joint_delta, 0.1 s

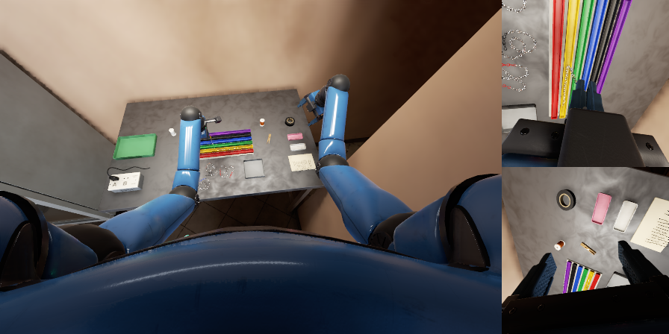R joints 13 38 71 15 -94 -128, 696 -292 240, 29 21 -93, -82 -45 -35, 94. L joints -1 24 82 0 -87 96, 644 204 165, 31 -1 -95, 95 8 31, 5. Torso joints 832. Camera 93 -2 887, 45 -2 -89, -4 -100 0

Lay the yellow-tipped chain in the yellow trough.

L539489450503561459501
